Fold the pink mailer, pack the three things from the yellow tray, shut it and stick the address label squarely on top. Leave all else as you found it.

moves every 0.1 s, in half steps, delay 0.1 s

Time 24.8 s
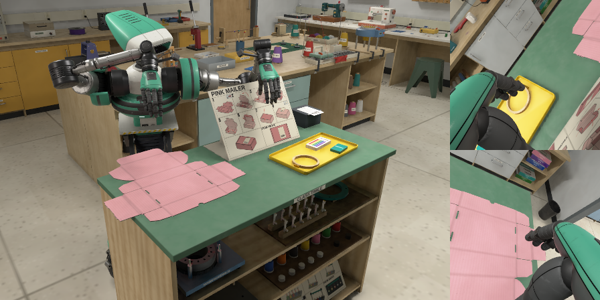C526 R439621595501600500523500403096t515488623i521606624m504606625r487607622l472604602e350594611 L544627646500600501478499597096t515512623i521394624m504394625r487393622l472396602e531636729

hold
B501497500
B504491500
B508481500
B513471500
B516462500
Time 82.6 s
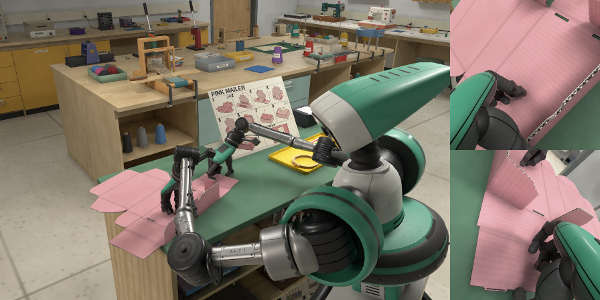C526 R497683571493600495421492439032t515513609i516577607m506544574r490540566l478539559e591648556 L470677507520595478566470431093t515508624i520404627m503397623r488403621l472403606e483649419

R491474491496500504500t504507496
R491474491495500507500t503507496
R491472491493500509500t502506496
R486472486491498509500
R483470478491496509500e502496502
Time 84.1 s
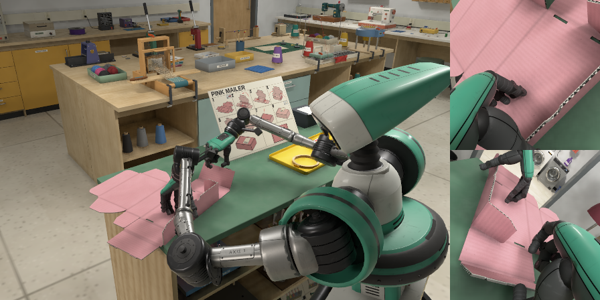C526 R494669564480597484428474436029t516517607i516577607m506544574r490540566l478539559e591647557 L470677506521595478566470431092t515508624i520404627m503398623r488403621l472403606e483649419

R490516485496488500500t500505499i500495499m500500498r500500499l501500499
R490520483496486500500t501511498i501490497m500500497r500500497l501500497
R488524485498486500500t502514497i502487496m500500497
R491526491500488498500t503515496i502488496m500500497r500500497
R491526495502490498500t502513498i501491498m500500497r500500497l501500498
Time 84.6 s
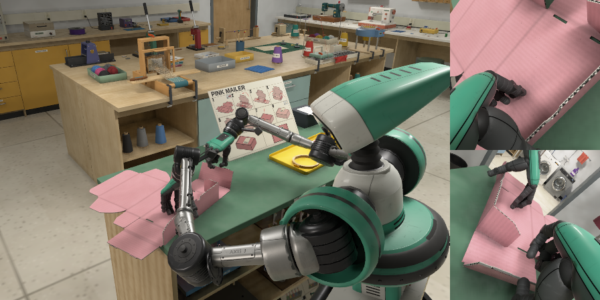C526 R494669562481596481435473429007t516531602i518564604m506544571r490540563l479539556e588646556 L471677506521595478566470431093t515508624i520403627m503398623r488403621l472403606e483649419

R494526499502492496500t502508500i501493499m500500497l501500498
R498520500502492496500m500500497r500500497l500500498
R500516502503494494500t501501504i501495500m500500497r500500497l500500498 Li501496499
R500516504503496494500m500500497l500500498
R500516504504496496500t501500504i500495499m500500497r500501497l500501498
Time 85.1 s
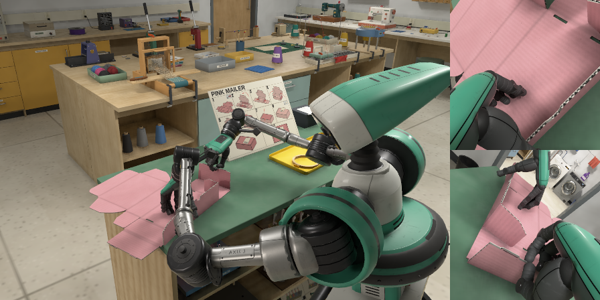C526 R494670562484597483438477425000t517542598i519558604m506544566r490540559l479539553e585645555 L470677506521595478566470431093t515508624i520403627m503398623r488403621l472403606e483649419

R500516504502496496500i501494498
R500516504t502502502i501493496m500501498l500501499
R501516506502498496500t502503502i502490496r499501499l500501499
R501516506t502507500i502488494m500501499
R501514506502498498500t502507501i502488495r500502499l500501499
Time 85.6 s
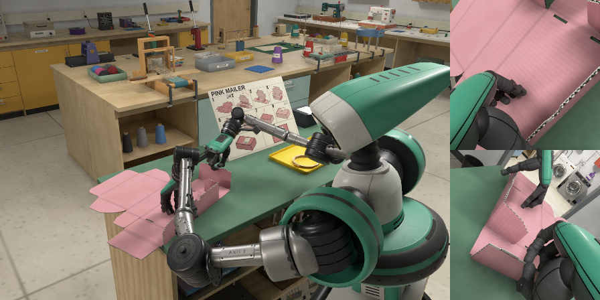C526 R495670563486598484439478423000t518543599i520556605m506545563r490541556l478541551e585644555 L470677506521595479566470431093t515508624i520403627m503398623r488403621l472403606e483649419

R498510502504498496500t502508500i501488494
R494504497503498494500r500502499
R489494489505498493500t502508498i500488492
R486486486507498493500t502509498i500487492
R484478484511498493500t502510496i501488493
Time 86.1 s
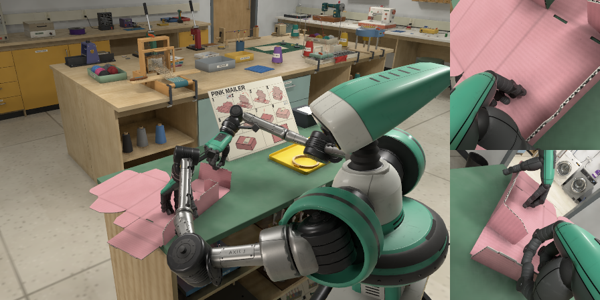C526 R494669562490599487440484422000t518544603i521552605m506545563r490543556l478542551e583642555 L470677506521595479566470431093t515508624i520403627m503398623r488403621l472403606e483649419

R482470482511498491500t502512494i501489494
R479466476515500488500i502488493
R481474478511500491500t503513493
hold
Ri503487492
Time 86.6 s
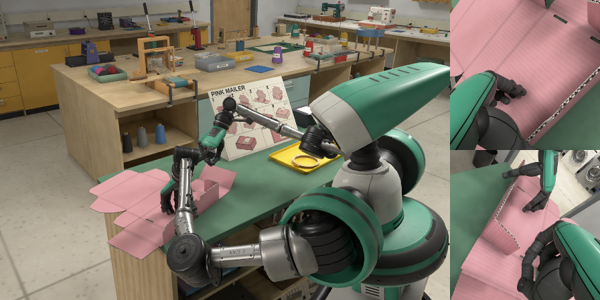C526 R491662557496600496440495420000t516544604i519552606m506545563r490543556l478542551e579638554 L470677506521595479566470431093t515508624i520403627m503398623r488403621l472403606e483649419

R496504504
Ri503488492 L496502502500500500500
Rt503512491i503488491
Rt503511491i503489491
L502504500
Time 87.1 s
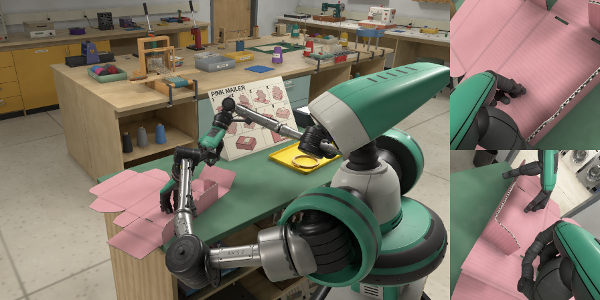C526 R491662558496600496440495420000t516544604i519552606m506545563r490543556l478542551e579638554 L470676507520596480566472431094t515508624i521401626m504398625r488403621l472403606e483649418

Rt503510492i503490492
R492490483507500495500t502506495i502495496m500501498r500501498l500501499 L505512495493500493500
R475474457518500486500t502501498i502499499m500501497l500501498 L511526491488500487500
R465466440524500481500t500496501i500504502 L512532486486502488500
R463478442522500481500t500495501i498505502m500500501r500499501l500499501 L511534487489502489500
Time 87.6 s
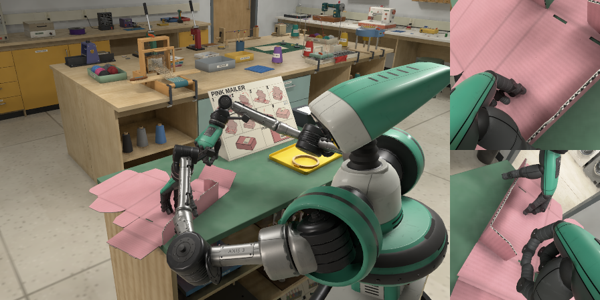C526 R488657551504600506440507420000t517542603i521553606m506546560r490544554l478543549e574634552 L471676506522595477565468431096t515508624i521400626m503393622r488403621l472403606e483649419

R466492454516500486500m500499504r500499503l501499503
R467498458515500488500t501504498i501495497m500498506r500498505l501498504
R467500458513502490500t500497502i499502501m500498513r500497511l501497509 L507532493489500489500
R467500456513500490500t500500502i499499501
R472502465509500493500i499500502
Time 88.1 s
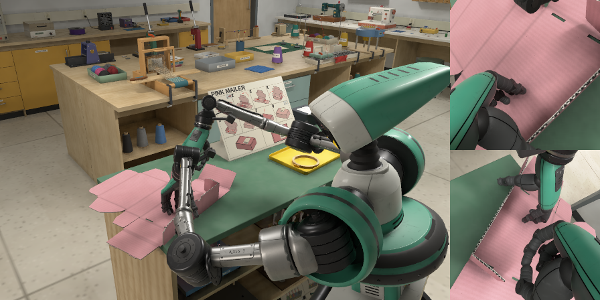C526 R481656541513598518441522423000t517540604i520555607m506543570r490540562l479539556e565629546 L471676506521595477566469431096t515508624i521400626m503392622r488403621l472403606e483649419

Rt500501501
Rt500502501i500497500
Rt500502501
R498502502t500501500i499500500
Rt501502498i501497498m500500499r500500499
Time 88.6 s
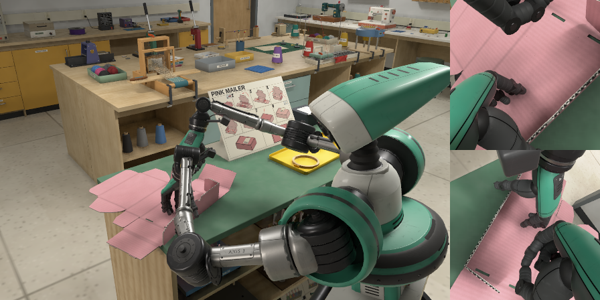C526 R479656537515597521441526423000t517541606i519553608m506543574r490540566l479539559e561628542 L471676506521595477566469431096t515508624i521400626m503392622r488403621l472403606e483649419

R496500504t500500498i500499498
R499500508498502500500t501499500i500501499r499500500
R501498512496502502500t500493501i499508500r500500501
R504498514494504503500t500496501i499505501m500500501
R506492513495504505500t500492502i499508501
R509482511493508505500t500497500i499503500
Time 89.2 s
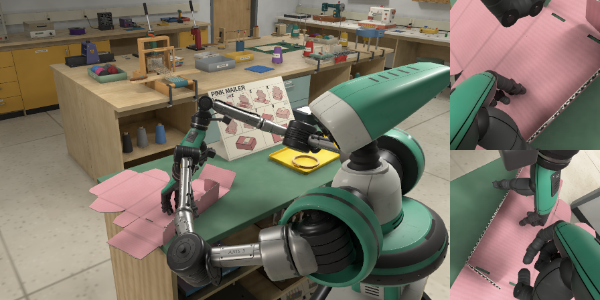C526 R480655539514597518439522424001t517535606i518559608m506543574r490540566l479539559e563628544 L471676506521595477566469431096t515508624i521400626m503392622r488403621l472403606e483649419

R514454512491514507500t500494501i499506500
R518430514489520509500t500498500i500502500e527480527
R511442511493522507500t500496500i500504500 L509520489t500502499i500496498m501504503r500497500l500497499
R504474504494524503500 L512506486t500504499i500494498m501502503r500493500l500494497
R498498498496526498500t500497500i499503500 L512480482t500506498i500492497m501501503r500489499l501496497
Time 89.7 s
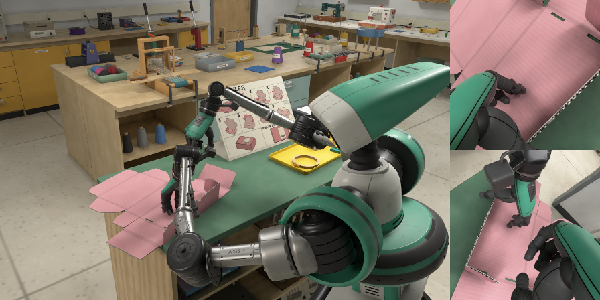C526 R483643541510599509427514434010t517529607i518565608m506543575r490540566l479539559e569626549 L472676505522595476565467432096t515509624i521400626m503388622r488400621l472401605e483649419

R498502496498528498500t500497500 L507452477t500504499i501493498m501505503r500493500l500494497
R501502492498530498500 L503430473r500496500l500496497
R503502490498530498500t500498500i500502500 L500430468500500498500m500501500e484464486
R503504488498532498500 L498444464502500502500e484470470
R500506484500534498500t500498500i500502500 L492458463507500507500l500499500
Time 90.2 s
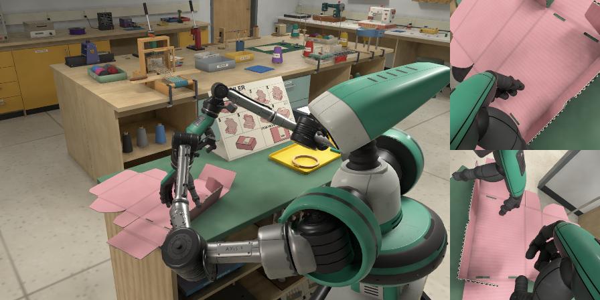C526 R484644539514599504412514454015t518526607i517568608m506543575r490540566l479539559e572628551 L473662498524594474564465432096t515514623i521393624m504393625r488392621l472395601e480643416

R500508482500536496500 L485466461514500512500
R502512482500538496500t499499500 L479472460518500516500
R501514478502540496500 L475476457522500519500
R501514476502540496500i500501500 L473480457525502523500
R501514474502540496500t500499500 L471484457527502525500
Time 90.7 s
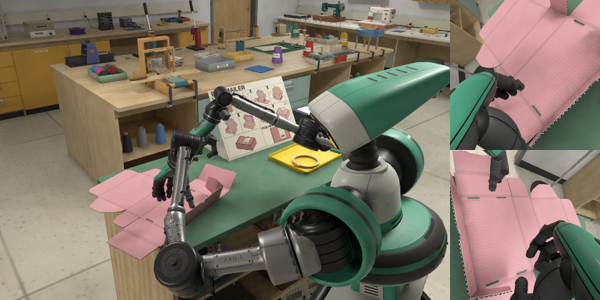C526 R484646534517598499403517486016t517525607i517569608m506543575r490540566l479539559e573630552 L467655489510599490568486428096t515513623i521393624m504393625r488392621l472394601e479643400

R501516474501540494500 L469488461527500525500
R501520472503540494500 L469494463527500525500
R500522470503540494500 L469496463527500525500
R500524468503540494500e487498491 L469498463527500525500
R498522470503536494500 L472498467525500523500
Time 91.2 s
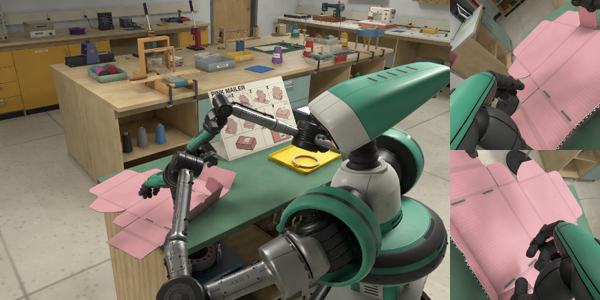C526 R484651527522597494405522520018t517524607i517570608m506543575r490540566l479539559e571631551 L458653480487598514567519428096t515513623i522393624m504393624r488392621l472394601e484645378

R500514480502524496500 L484500480516502516500
hold
R500502502
L500502502
hold
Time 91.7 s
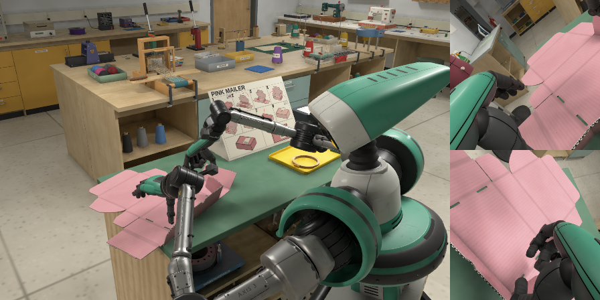C526 R484653525523597492408524531018t517524607i517570608m506543575r490540566l479539559e570631549 L456653478481596521565529429096t515513623i522393624m504393625r488392621l472394601e487645371

hold
hold
R502498500 L502498498
R504498498 L504496496
L505496493
R502498498
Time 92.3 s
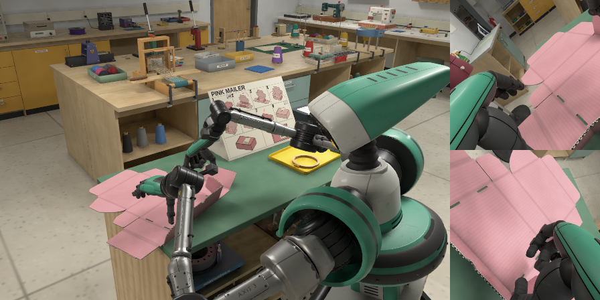C526 R484653524523597492408524530018t517524607i517570608m506543575r490540566l479539559e570631550 L456653477481596521565529429096t515513623i522393624m504393625r488392621l472394601e487644370

L502498500
hold
hold
hold
Li499500500m500507501r500502500
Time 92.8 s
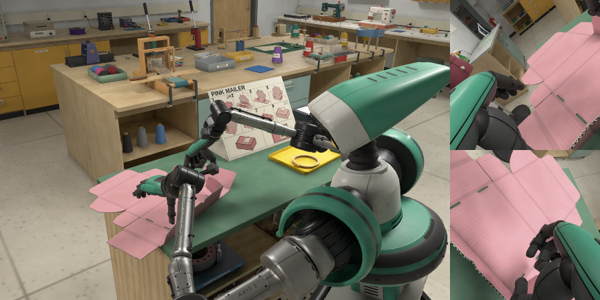C526 R484653524523597492408524530018t517524607i517570608m506543575r490540566l479539559e570631550 L456652477481596521565529429096t515513623i522393624m504393625r488392621l472394601e487644370

Li497501500m500533495r500521501l500506503
Lt500499500i495501500m501556474r500553488l503537506
Li495501500m502552456r502564458l507562486
Lm504530460r502543449l507557458
Lm503509476r502516461l506529457
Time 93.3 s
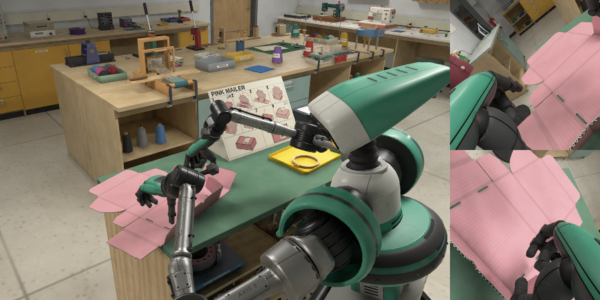C526 R484653524523597492408524530018t517524607i517570608m506543575r490540566l479539559e570631550 L456652477481596521565529429073t515512623i516394624m506454585r489459585l478456589e487644370

Lm500502491r501501482l502504471
Lm500501495l500499490
Ll500500496
Lm500500498r500500498l500500498
hold
hold
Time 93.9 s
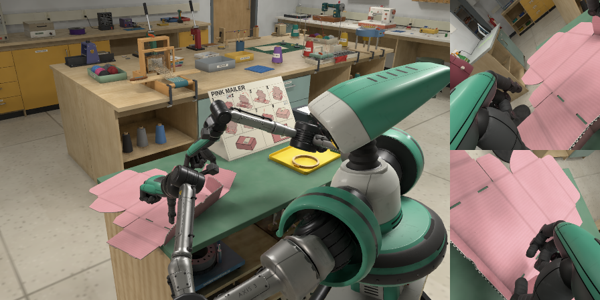C526 R484653524523597492408524530018t517524607i517570608m506543575r490540566l479539559e570631550 L456652477481596521565529429072t515512623i515394624m506456574r490460566l479461560e487644370

R502496514503492506500t500499500i500501500 L496500517496512502500t500497501i500503501
R503494526503484512500t500498500i500502500 L492500535491526505500t500494502
R504494536504478514500 L492500549487534508500i500504501
R504496536502478514500t500498500 L492500551487534508500t500494501i500506501
R506494534502478514500 L494500549487534510500t500495501i500506502
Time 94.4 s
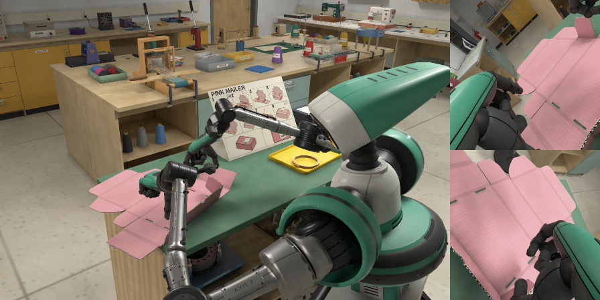C526 R485652529516599497404517520020t517522607i517572608m506543575r490540566l479539559e574632552 L455653484481596518551525418065t515507624i516398625m506456574r490460566l479461560e485645376

R506494534502480516500i499501500 L494500547489534509500t500488502i500512503m500500498r500500498l500500498
R508496533502480514500 L494500547489534509500t500498500i500504500m499500500r500500501l500501500
R508498533500480514500t499499500i499502500 L494502547489532509500t500498500i500502500m499500500r499500500l500501500
R508498535500478514500 L495500547489532509500t500491501i500509501m500500498r500499499l500500499
R508498535500478514500t500498500 L497502545489532509500t500500499i500498499m501500501r500500501l500499500
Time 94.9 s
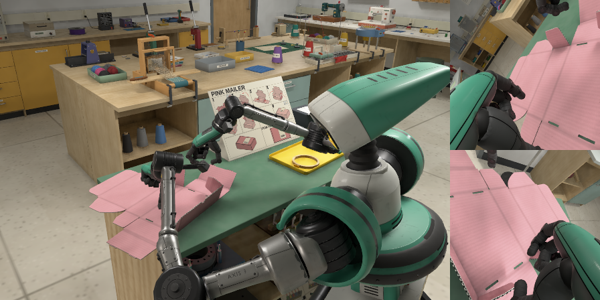C526 R486651539503600499400503501023t516521607i516574608m506543575r490540566l479539559e584635557 L453653497478597513520517404051t515499626i516408627m506456573r490460565l479462559e480645392

R510498535500480514500 L497502545489532509500t500501499i500498499r500500501
R510498535497480512500i500501500 L497504545489532511500i500497498m500500502
R510500533497480512500t500499500 L499508546491532513500t500499499i500500499
R510500533497480512500 L503514546492534517500t500497499i500502499
R512500535499478512500 L507520545494534519500t500496497i500504496
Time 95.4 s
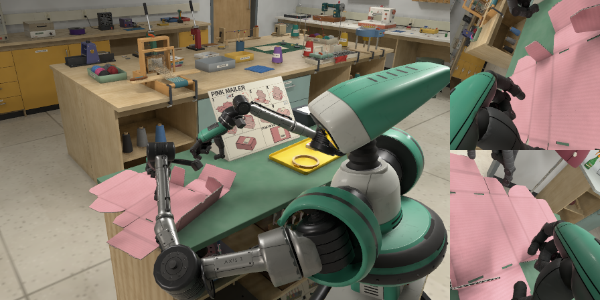C526 R487651547491600498402491483025t517519607i516575608m506543575r490540566l479539559e592638559 L452655509471595511490509401049t515497624i516409626m506456574r490460566l478461559e479643405

R512500535499478512500t500499500i500501500 L509522543496534521500t500495493i500505494e502496532
R514504537497478512500 L509530543498534520500t500494497i499505499
R514508537495478513500t500498500i500501500 L509534541498534520500t500490501i500510501m500500497r500500498l500500498
R517514540495478513500t499499500 L510542537498530518500t500500498i500502495m500500499r501500500l500500501
R517518540495476511500t499499500i500501500 L509548529500524516500t500499497i500501499r501500500l500500501
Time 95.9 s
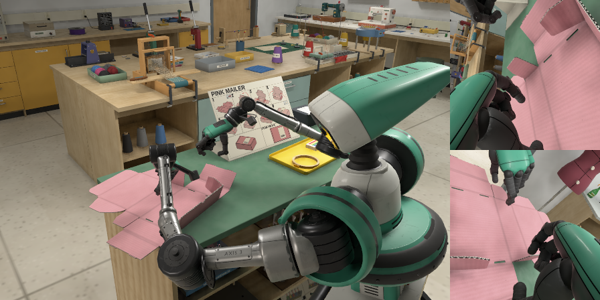C526 R490652557481598493409480465027t517518607i516576608m506543575r490540566l479539559e597642560 L454663520460590519461502408034t515488621i515420622m506456573r490460565l478461558e480644412

R519522540495476511500 L506560517499516510500t500494496i500504500m500500499r500500499l501500499
R519524538493476511500t500499500i500501500 L503566506t499502497i499497498m500500501r499500500l501500500
R518530536493478511500 L502568500500502502500t500499500i500502498
R518532532493478509500 L502564500t501496500i501505497m500500498r500499498l500500498
R517534526495480509500 L502554500t500503499i500497498m500500501r500500501l500500501
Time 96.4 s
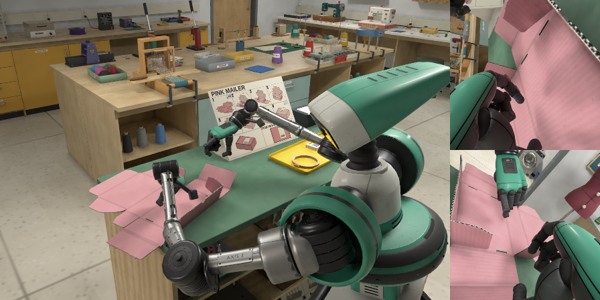C526 R495659566475595484420470449028t516517607i516577608m506543575r490540566l479539559e598646559 L455679522457588521454499411033t515487618i515420619m506456573r490460565l479461559e483651412

R515534520495482509500e500508498 L502540500t499504498
R514538512495484509500 L502530498t498506498
R511542511495486507500 L500532496t500505500
R507548507493488507500 L498534496t501505501
R503548508493490505500 L498536498t502506501i501496501
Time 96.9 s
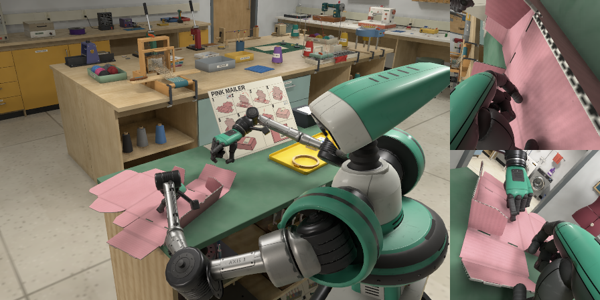C526 R498668569470592475430461440028t516517607i516577608m506543575r490540566l479539559e597649558 L455683522456587523454501411035t512487614i514418616m506457574r490460566l479461560e484653411

R501536506496494502500 L498536498t503507501
Lt505507502i502495502
L498536496t506507502
Lt507508502i502494502
Li502493502
Lt507509503
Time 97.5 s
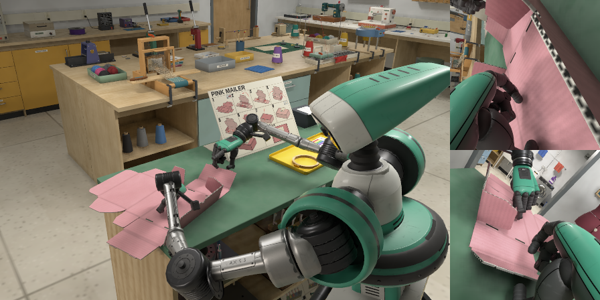C526 R499672569469591473432459439028t516517607i516577608m506543575r490540566l479539559e596651557 L455683522456587524454501411036t512488614i514418616m506457574r490460566l479461560e484653411

Lt508509503i503492503
R493502505 Li503491503
R491504507 Lt508510502
Lt508510502i503490502
Lt509510501
Li503489502
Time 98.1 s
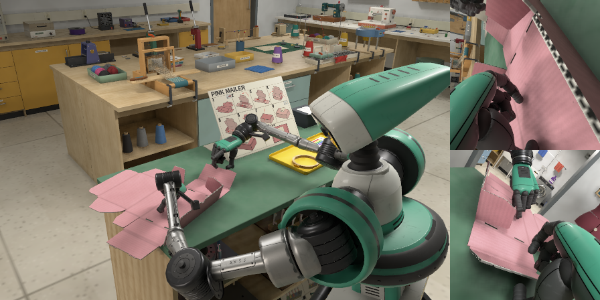C526 R498673570470591473432459439028t516517607i516577608m506543575r490540566l479539559e595650557 L455682522456586524454501411036t512489615i515418617m506457574r490460566l479461560e484653412

Lt510510501
R494502501 Li503488502
R487508489502498498500 Lt510510500
R477512477504496496500i500499500 Lt511510500i503487501
R474512471505494493500t500501500
R479508472507494491500t500502500i500498500 Lt510507500i504487501
R483500478509492491500i500498499m500500499
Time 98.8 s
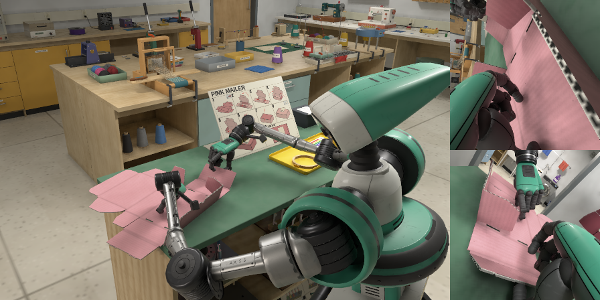C526 R495674565473593475433463436028t516517607i516576608m506543575r490540566l479539559e592650556 L455682522456587524454501411040t514491614i515415616m506457574r490460566l479461560e484653411

R486494484511492489500t500505499i500495498m500500498r500500498l500500499 Lt509506501
R489492489509492489500t501510498i502490497m500500497r500500497l501500497 Lt508505501i503489502
R493496493507492491500t501513497i502489496m500500497 Lt508504500
R496500498505492493500t501514497i502489496m500500497r500500497l501501497 Li503490502
R498504500504494496500t501509498i501494498m500500497r500500497l501501497 Lt507503500
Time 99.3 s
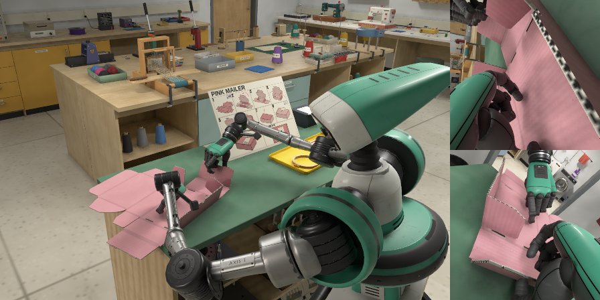C526 R493673561482596481435474429012t517527605i518565604m507543571r490540564l479539557e588647556 L455682522456587524454501411041t514491614i515414616m506457574r490460566l479461560e484653411

R498504502502494498500m500500497r500500497
R498506502502494498500i500500501m500500497r500500497l500500498 Lt506503501
R498504500502494498500m500500497r500500497l500500498
R498504500502496498500t500501499i499501501m500500497l500500498 Li503491502
R498504502502498498500t501502499i500499500m500500497r500501497l500501498
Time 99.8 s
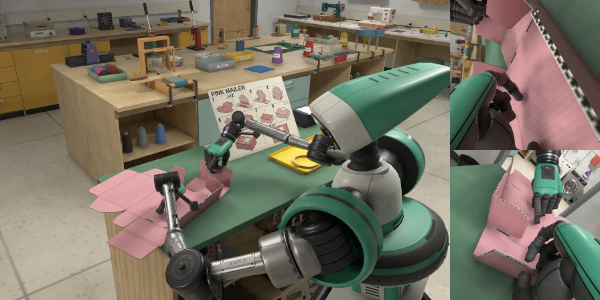C526 R494673561485597482438477425005t517533604i519561604m506544568r491540559l479540553e586646555 L455682522456587525454502411041t514492613i515414616m506457574r490460566l479461560e484654411

R498502504502498498500t501501499i499500500m500500497 Lt506503501
R499502506502498498500t502509498i502488497m500500497l500501499 Lt505503501
R499502506t503512496i502489497m500500497r499501499l500501499
R499502508t502512496m500500497 Li503492503
R499502508500500498500t502513494i500496499m500500497r499501499 Lt505503501
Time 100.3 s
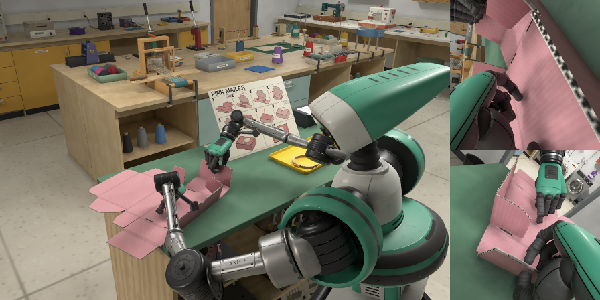C526 R495673562487598484439479423000t517535604i520551601m506546566r490541556l478541551e585645555 L455682522456587525454502411041t514492613i515414616m506457574r490460566l479461560e484654411

R499502506t503515494i501493499r500502499
R496502504500500500500t503517492i501492498
Rt503518491i502491496 Lt504503500
Rt503519489i502489494m500499499
Ri502488493 Li503492502
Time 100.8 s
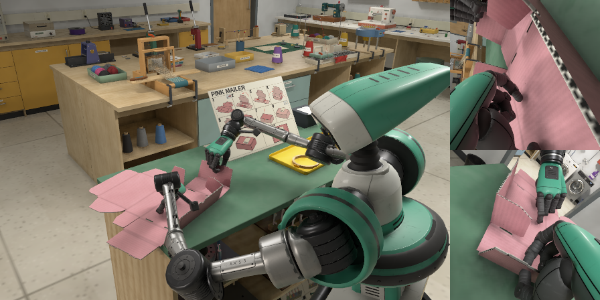C526 R495673562487598484440479423000t516537606i520552604m506546563r490543555l478542550e585645555 L455682522457587525454503411041t514492613i515415617m506457574r490460566l479461560e484654411

hold
hold
R494496503502500498500
R494486501504498496500
R489478495505498495500 Lt503502501i504493502
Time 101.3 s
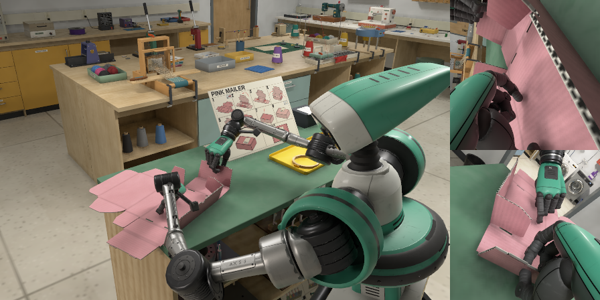C526 R495672562487598484439480423000t516538606i520552605m506545562r490543555l478542550e585644555 L455682522457587525454503411042t514493613i514415617m506457574r490460566l479461560e484654411

R487476491505498493500i503487491
R484476488507500493500
R482474484509500491500 Lt503503501
R480470480513500490500
R475468473517500488500 Li504493501
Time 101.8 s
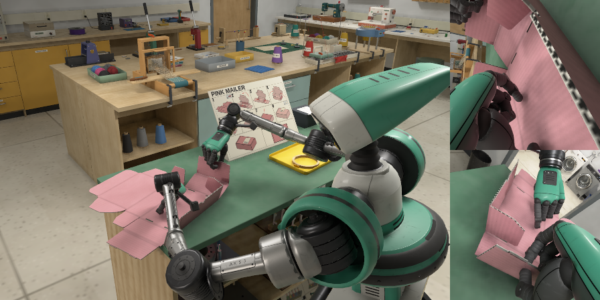C526 R493666559492599490439487422000t516538606i519552605m506546562r490543555l478542550e582641555 L455682522457587525454503411042t514493613i514415617m506457574r490460566l479461560e484654411

R468468466520500484500e464460488
R465470458524500481500e456454483
R463478456524500481500 Li505494502
R463490456520500484500
R463498458518500484500
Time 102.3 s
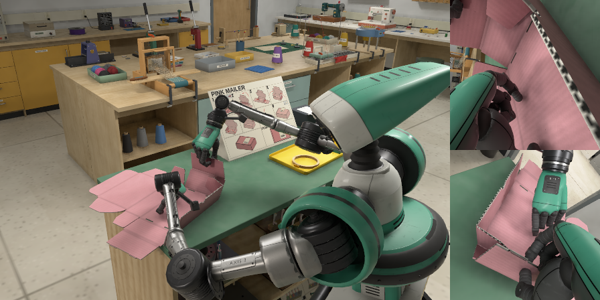C526 R487658549507599510439512421000t516537606i519551606m506546562r490543555l478542550e571631550 L455683522456587524454502411042t514493613i515415617m506457574r490460566l479461560e484653411

R463502458516500486500
R463504456515500488500t504518489i503487489
R463508460513500488500
R475510475
R485508492
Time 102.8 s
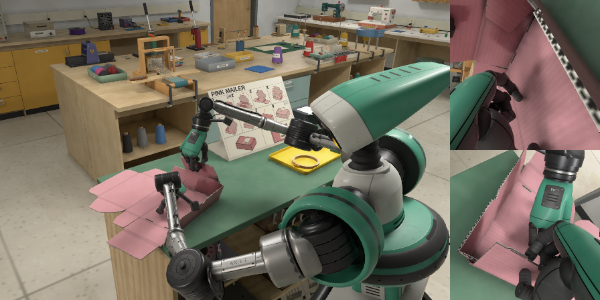C526 R480657539517596524442529424000t516537607i520551606m506546562r490543555l478542550e561626542 L455683522456587524454502411042t514493613i515415617m506457574r490460566l479461560e484653411

hold
Li505495502
hold
Rt502510495i502493494
Rt499500500i500499500m500500501 Lt503503500
R497506508496502500500t500499500i500501500m500501500
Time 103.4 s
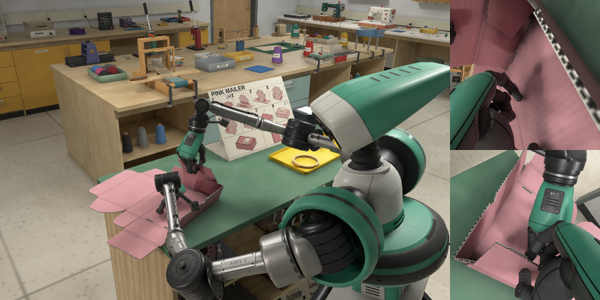C526 R479657538517596524442530424000t516537607i519551606m506546562r490543555l478542550e561626542 L455682522456587525454502411042t514493613i515415617m506457574r490460566l479461560e484653411

R499504510494502501500t500498500i500502500m500501500
R501500512492504503500t500500499i500501499 Lt503503501
R501498512493504505500t500500499i500502500m500499501 Lt502503501
R504494514493506505500t500495500i499507500r500499501l500499501 L498522496t502504502i505494504
R506490517493506505500t501491500i499512501m500497504r500499502l501497503 L495494495
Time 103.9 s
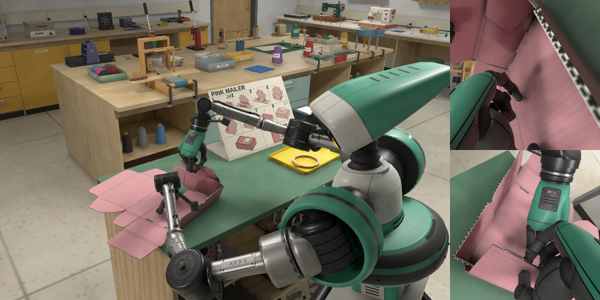C526 R480656539515597520439525425000t516535607i519553606m506547562r490543555l478542550e563627544 L455683522457587525454503411042t514493612i515415616m506457574r490460566l479461560e484653411

R508474517491510507500t501494500i499507501m500498507r500498506l500498505 L493468491t502504501
R514448514491512509500t501492501i499507501m500498507r500499504 L491450489t500498502
R517434508491514507500t500496500i499504501m500500506r500497504l500500503 L488438481498494496500t499495502i498503499
R516442502493514505500t500499499m500500505r500499505 L486440469501486492500i496505497e486472484
R508466499496516502500t500502499i499503500l501500502e514484512 L483446462502480486500t499495499i496505499
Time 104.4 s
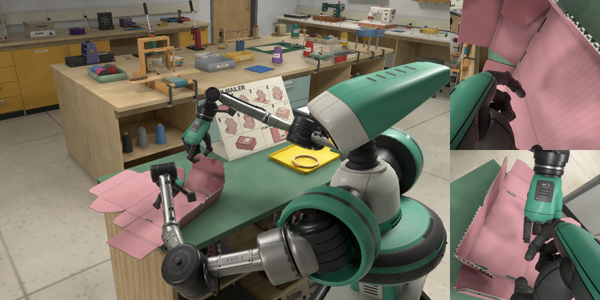C526 R482647543511599512432516429015t517524607i518565607m506543571r490541561l478539555e568626548 L453674520458588521455500411046t516495616i519410620m506457574r490460566l479461560e482649411

R502488500498520500500e511496511 L481450456502474482500t500493498i498506501m500500499r500500499l500500499
R500500496498522498500l500500502e511502509 L480456454502470480500t500497497i499503497m501500500r500500499
R501506494498524498500r500500501l500500502 L484460454504468479500t500498500i500504499m500500499
R503504490498526498500t500499500i500501500 L486464453506466479500t500494500i500507498m500500498r500500498l500500498
R502504486498528498500 L488470451506466479500t500500499i500500497m499500500r500500501l500500501
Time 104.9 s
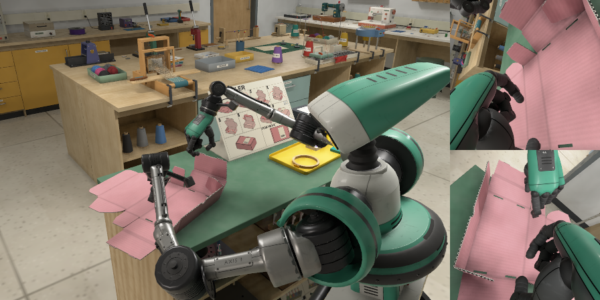C526 R483643542512599507420514441015t517526606i517568608m506544574r490540565l478539558e571625551 L449662509467593515477508403036t515488614i515418617m507457574r490460565l478461559e480645403

R500506484500530498500 L490476451506466479500t500497499i500502499m500500499r500499500l501500500
R500508484500534498500 L494482452508466481500t500503497i500496497m500500502r500500501l501500501
R500510482500536498500 L499488454508466485500t500501499i500498500m500500501
R501510478500538498500 L505494455511468489500t500496500i500505499m500500499r500500499l500500499
R501512476502538496500t500499500i500501500 L509498457511468491500t500499496i500502494m500500501r500500501l500500501
